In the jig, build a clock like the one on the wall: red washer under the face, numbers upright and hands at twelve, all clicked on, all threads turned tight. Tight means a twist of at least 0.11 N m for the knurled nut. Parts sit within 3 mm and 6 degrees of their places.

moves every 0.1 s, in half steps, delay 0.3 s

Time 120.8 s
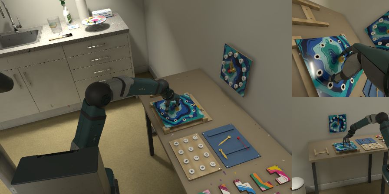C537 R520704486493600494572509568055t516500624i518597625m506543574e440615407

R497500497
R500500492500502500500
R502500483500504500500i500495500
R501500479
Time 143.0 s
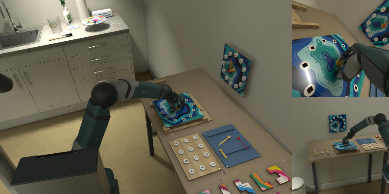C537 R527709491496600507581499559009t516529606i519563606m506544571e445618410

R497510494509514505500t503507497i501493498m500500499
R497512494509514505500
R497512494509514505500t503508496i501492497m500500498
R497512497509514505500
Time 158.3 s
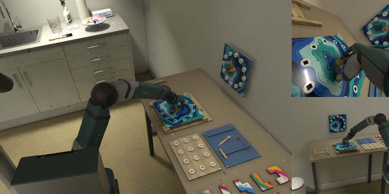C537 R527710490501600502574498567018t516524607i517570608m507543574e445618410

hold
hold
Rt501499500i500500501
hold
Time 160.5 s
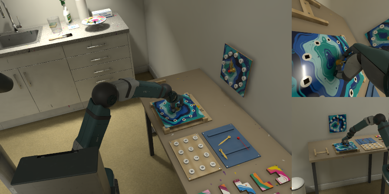C537 R527710491505600495566500575008t517530605i518562606m507544571e445618411

Rt501513494i502486494m500501498
hold
R496504499t502514493i503485493m500501499
R496504499501502501500
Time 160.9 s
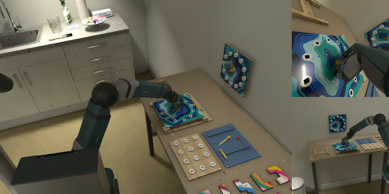C537 R527710491505600495566500575007t517531606i518563607m507544567e445618410

R496504499503508503500t502516492i503484492m500500499
R496504499506512505500
R497504497507514507500
R497504497507514507500t503517491i503483491m500500499
R497504497507514507500
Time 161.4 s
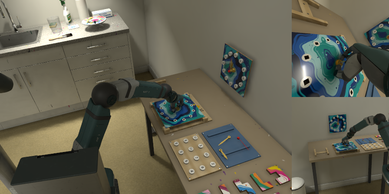C537 R527710491504600497568500573008t517531606i518562607m507545566e445618410

R497504497507514507500t503518490i502482489m500500499
R494504497506512505500
R494504497506512505500t504519490i498481489m500500499
R497504497507514507500
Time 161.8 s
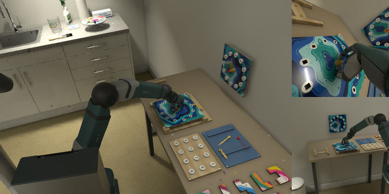C537 R528710491499600502575499566007t517531606i523562608m507545565e445618410

R497504497507514507500t507519490i501480488
R498504496509514505500
R498504496509514505500
R497504494509514505500t509519489m500501499
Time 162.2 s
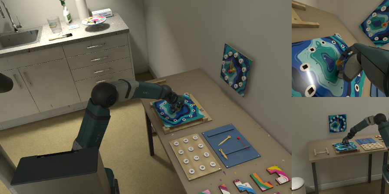C537 R527710491495600507581500559006t513532606i520562608m507545564e445618410

R497504494509514505500
R498504493509516505500
R498504493509516505500
R498506493509514505500
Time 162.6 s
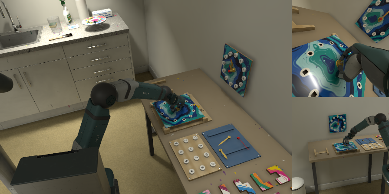C537 R527710491493599514586499551006t512532606i519562608m507545563e444617409

R497506494509514505500
R497506494510516507500
R498506493512516505500t510519489
R498506493510514504500
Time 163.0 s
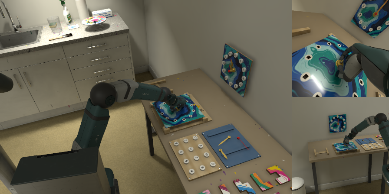C537 R527710491491597521590499543007t513532606i519562608m507546563e444617409

R497506494510514504500
R497506494512514505500
R497506494512514505500
R497506494512514505500
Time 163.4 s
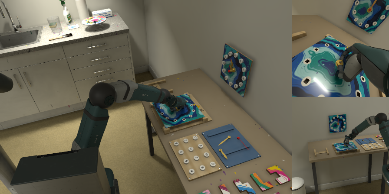C537 R527710491490595529594499534007t514532606i519563609m507546563e444616408

R498508493510512504500t510518490
hold
R498506496
hold
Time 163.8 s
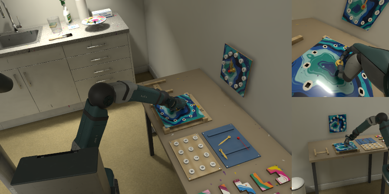C537 R527709491491592537597500525007t514532606i519563609m507546563e443616407

hold
R496502499500500500500
hold
hold
hold
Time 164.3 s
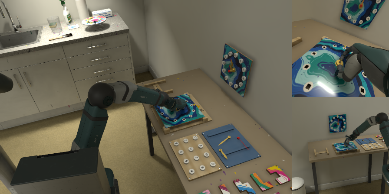C537 R527710491491592539597499523007t515532606i519563609m507546563e443616407

R496502499500500500500
hold
Rt510519490i503480486
hold
Rt507514493i502484490
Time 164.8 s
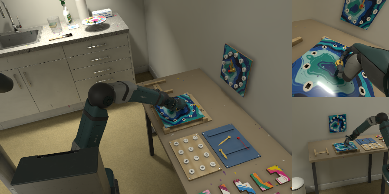C537 R527710491491592539597499524007t515532606i519563609m507546563e443616407

Rt502505498i501494497
R496502496t499499500i501501500
Rt499496501i501503500
Rt499494501i500505501
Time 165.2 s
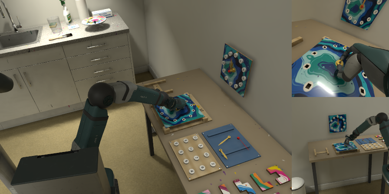C537 R527709492491592539597499525007t516532606i518563609m507546563e443616407

Rt500491501i499508500m500499505
Rt500494500m500498507
Rt501497500i498507499m500498507
R499500499i498500499m500499507
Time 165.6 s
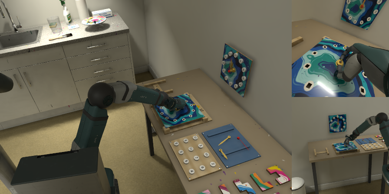C537 R526710492491592539597499524011t516529606i519565608m507546563e443616407

Rt501499501
hold
R496500499t501500500m499500502
Rt501500500i500499500
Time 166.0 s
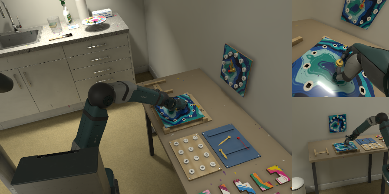C537 R526710491491592539597499524019t516524606i517572608m507543570e443616407

hold
hold
R497500497501502501500
R498498496501504501500t499500500
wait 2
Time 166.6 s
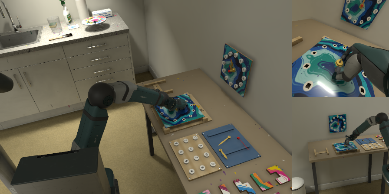C537 R526710491491592539597499524018t517524606i517570607m506543574e443616407

hold
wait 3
R499502499494494497500
R499504499490488493500
R497504500486482492500
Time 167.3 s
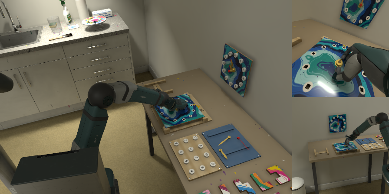C537 R527710491491591539597500523018t517524606i517570607m506543574e443616407

R497502500483478489500t500501500
R497502500483476489500
R496502502483476489500
R494502503483474489500
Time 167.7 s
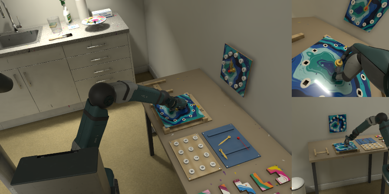C537 R527710491491595531594498533018t518524606i517570607m506543574e443616407

R496502502483474489500
R494502500483476489500t498500501
R494502500483476489500
R496500502483474489500t498499501
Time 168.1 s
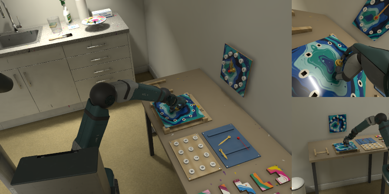C537 R527710491495598517587496550017t518524606i517570607m506543574e444617408

R496502502483474489500
R493502502484476491500
R493500502486478492500
hold
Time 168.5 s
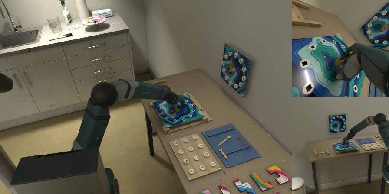C537 R527710491500600503575498566017t516525607i517570607m506543574e445617410

R494500500497496497500t501500500
hold
hold
Ri500500501
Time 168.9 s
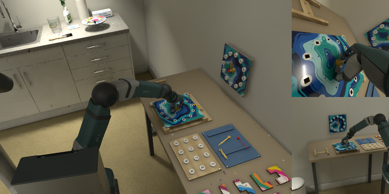C537 R527710491505600495567500575017t516524607i517570607m506543574e445618410

hold
Rt501505500i501495501
R496502499
Ri501495500
Ri500495500
Rt500501500i500499500
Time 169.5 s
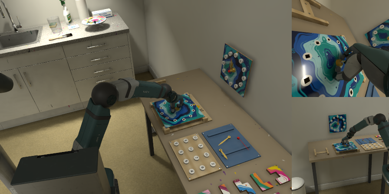C537 R527710491505600495566500575014t517526607i517568608m506543574e445618410

Rt500498499
Rt500502498i501494497m500500499
Rt500510495i502487494m501500497
Rt501517492i503481489
Ri503483491m500500497
Rt502518492i501482491m500500497
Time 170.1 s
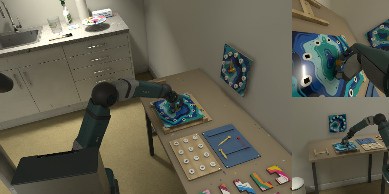C537 R527710491505600495566500575011t518528606i518566608m506543574e445618410

Rt502518491m500500497
Rt503519491i496482490m500500497
Rt506518490i500481489m500500497
hold
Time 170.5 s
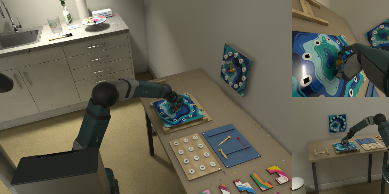C537 R527710491505600495566500575006t517531605i525561607m506543570e445618410

Rm500500497
hold
hold
R504504490501506501500t507519488m501501498
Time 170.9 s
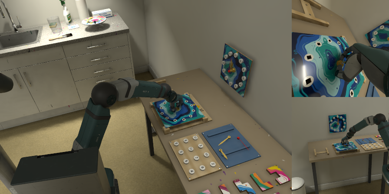C537 R527710491505600496566500575006t515532606i519563608m506544567e445618411

R504504490504512504500
R504504490506514505500
R505504488506516505500
R504504490506516505500
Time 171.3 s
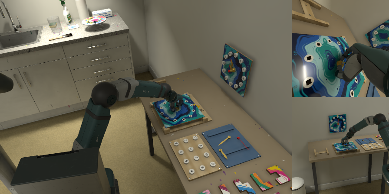C537 R526710492504600496567500574007t514531606i518562608m506545565e445618411

R502504489507516507500
R501504490507516507500
R501504490507516507500
R501504490509514505500
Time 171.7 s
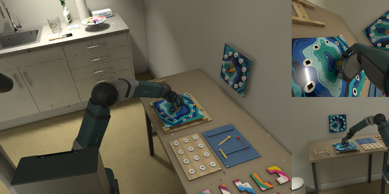C537 R526710492499600501574500568007t515532606i518563608m507545563e445618410

R500504492509514505500
R500504492507516507500
R500504492507516507500
R500506492509516505500
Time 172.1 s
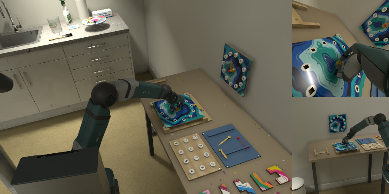C537 R527710491496600507580499560007t517532606i518563608m507545563e445618410

R500506492509516505500
R500506492509516505500
R498506490509516505500
R498506490509516505500
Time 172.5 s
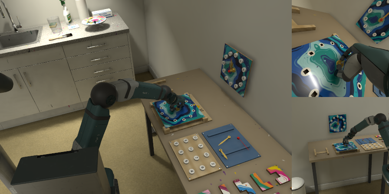C537 R527710492493599513586499552007t517532606i518563608m507545563e444617409

R498506490509514505500
R497506492509514505500
R497506492510516507500
R497506492510516507500
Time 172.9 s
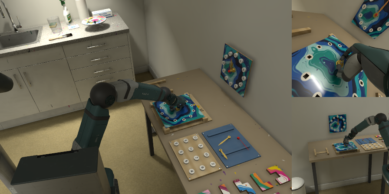C537 R527710491491597520590499543007t518532606i518563608m507545563e444617409

R497506492512514505500
R497506492510514504500
R497506492512514505500
R497506492512514505500
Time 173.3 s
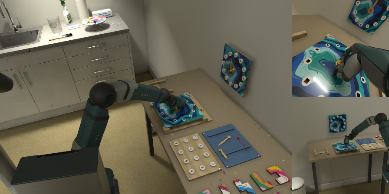C537 R527710492490595528594500535007t518532606i518563608m507545563e444616408

R497506492510514504500
R496506493507508504500
hold
R494506495501502501500
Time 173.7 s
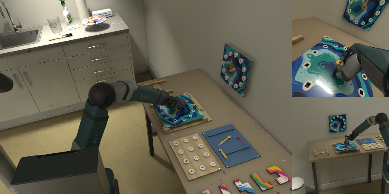C537 R527710491491593536597499526007t520531606i518562608m507545563e443616407

hold
R496504496
hold
hold
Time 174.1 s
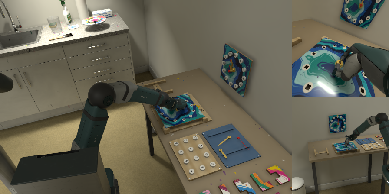C537 R527710491491591540597500523007t522531606i518562607m507545563e443616407

R497502497500500500500
hold
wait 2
R497502497500500500500
hold
